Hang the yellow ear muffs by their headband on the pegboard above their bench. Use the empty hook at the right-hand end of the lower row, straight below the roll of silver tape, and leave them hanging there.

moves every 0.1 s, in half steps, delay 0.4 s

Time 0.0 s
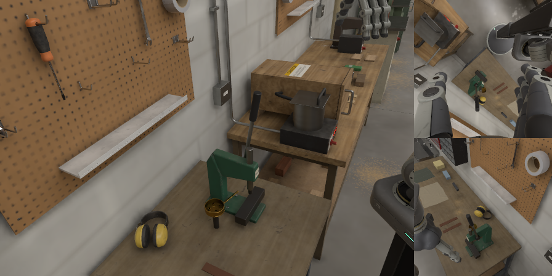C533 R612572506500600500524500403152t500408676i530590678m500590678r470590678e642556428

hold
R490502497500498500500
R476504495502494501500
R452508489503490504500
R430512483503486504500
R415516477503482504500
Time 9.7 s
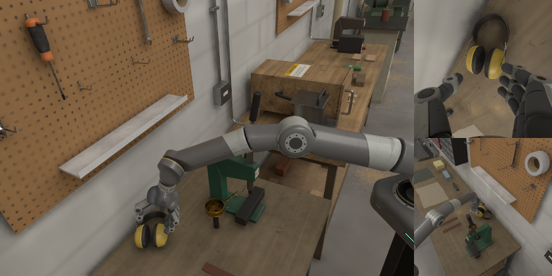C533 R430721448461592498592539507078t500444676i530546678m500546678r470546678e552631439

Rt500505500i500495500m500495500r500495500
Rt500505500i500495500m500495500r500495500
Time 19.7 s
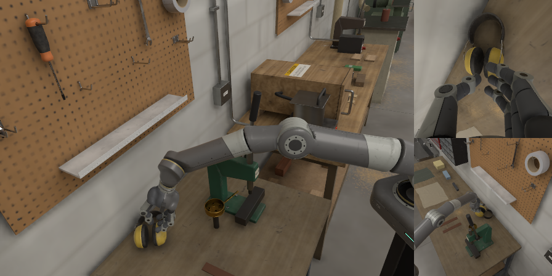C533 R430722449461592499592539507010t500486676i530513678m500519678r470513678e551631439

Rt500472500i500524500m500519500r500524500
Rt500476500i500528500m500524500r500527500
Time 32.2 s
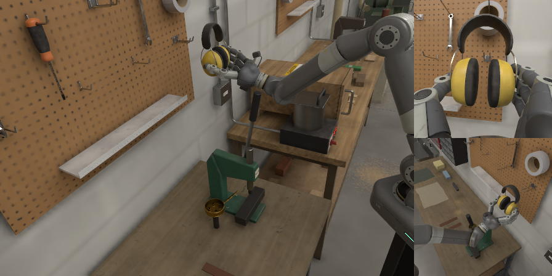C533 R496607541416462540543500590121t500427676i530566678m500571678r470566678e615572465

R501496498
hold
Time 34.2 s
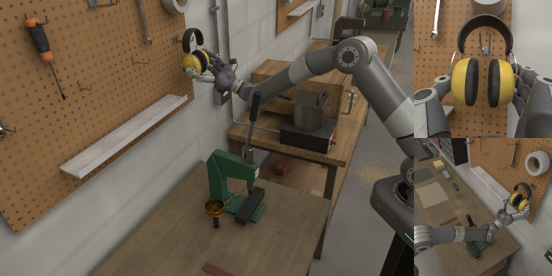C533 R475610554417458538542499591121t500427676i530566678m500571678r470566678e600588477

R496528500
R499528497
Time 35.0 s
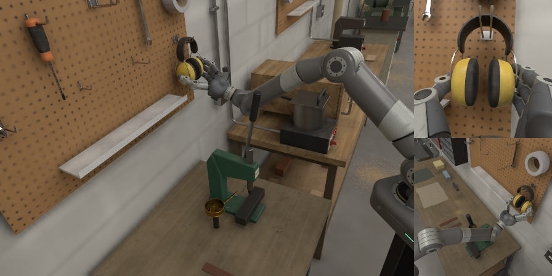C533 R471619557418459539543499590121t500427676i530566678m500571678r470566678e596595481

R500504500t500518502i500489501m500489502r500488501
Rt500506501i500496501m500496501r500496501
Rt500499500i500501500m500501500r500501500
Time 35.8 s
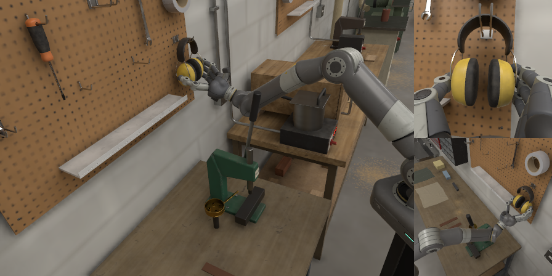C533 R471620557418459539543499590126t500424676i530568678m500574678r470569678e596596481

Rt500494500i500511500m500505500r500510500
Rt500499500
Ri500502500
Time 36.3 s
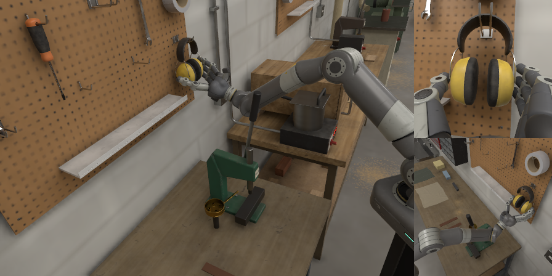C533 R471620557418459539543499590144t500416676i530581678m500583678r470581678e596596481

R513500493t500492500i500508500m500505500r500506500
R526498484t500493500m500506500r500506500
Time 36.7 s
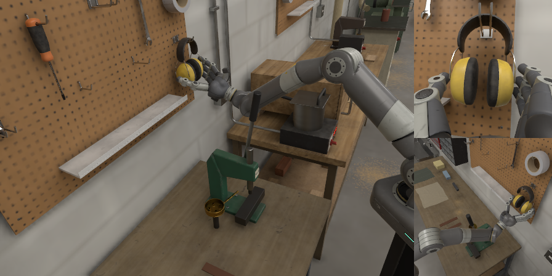C533 R471620557418459539543499590146t500414676i530583678m500583678r470584678e596596481

R573488467
R581482464
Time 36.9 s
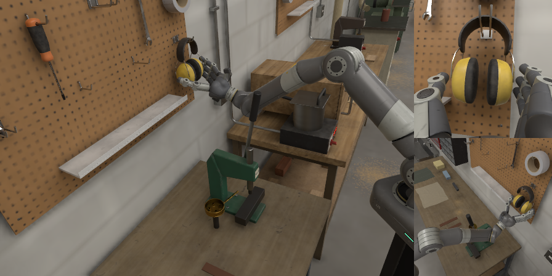C533 R474620555418459539543499590152t500408676i530590678m500588678r470589678e597593480

R580476471e549452473
R569474479
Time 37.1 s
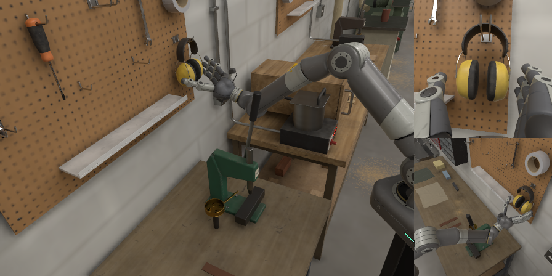C533 R480619552418459539543499590152t500407676i530591678m500590678r470591678e601588478

R550478489
R531482496
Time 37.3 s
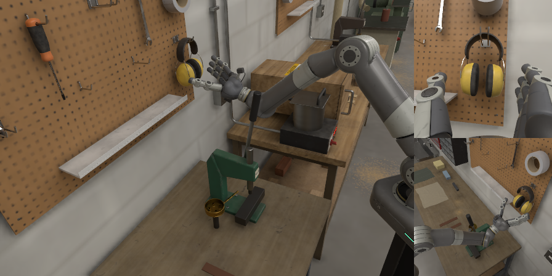C533 R489618548418459539543499590152t500407676i530591678m500591678r470591678e606582474

R514490498
R504496500
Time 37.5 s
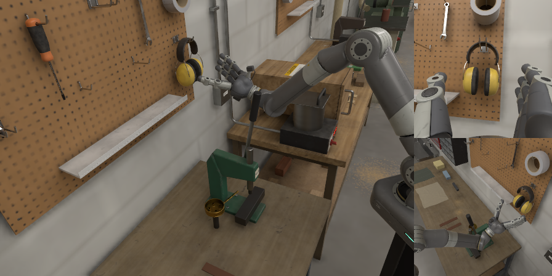C533 R498615546418459539543499590152t500407676i530591678m500591678r470591678e611578471

hold
hold
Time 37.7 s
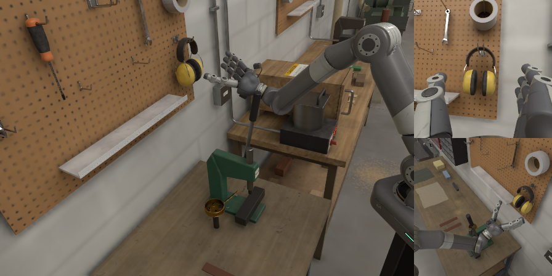C533 R501613545418459539543499590152t500407676i530591678m500591678r470591678e613576470

hold
hold
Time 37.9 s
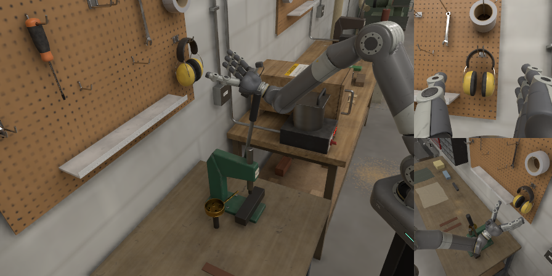C533 R502612545417459539543499590152t500407676i530591678m500591678r470591678e614575469

hold
hold
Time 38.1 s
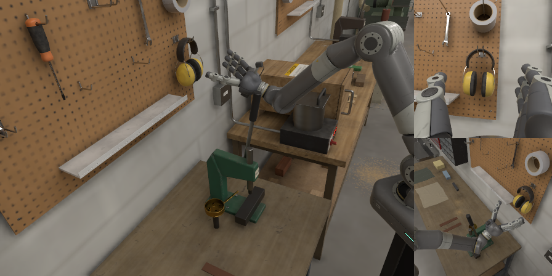C533 R502612545418459539543499590152t500407676i530591678m500591678r470591678e614575469

hold
hold
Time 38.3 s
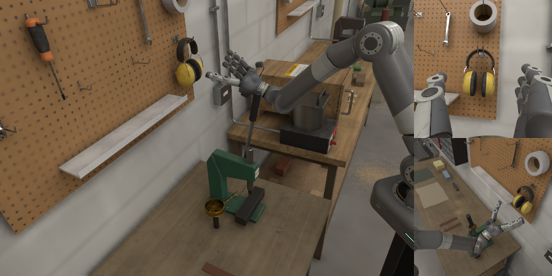C533 R502612545418459539543499590152t500407676i530591678m500591678r470591678e614575469

hold
hold
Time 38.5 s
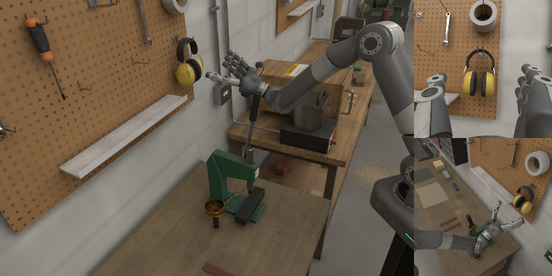C533 R502612545418459539543499590152t500407676i530591678m500591678r470591678e614575469

hold
hold
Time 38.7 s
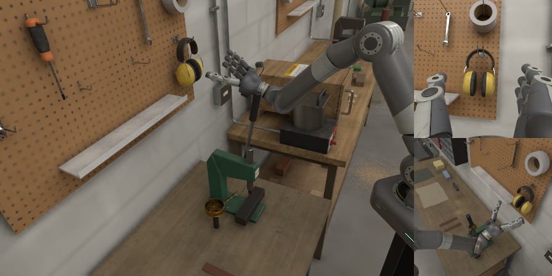C533 R502612545418459539543499590152t500407676i530591678m500591678r470591678e614575469

done
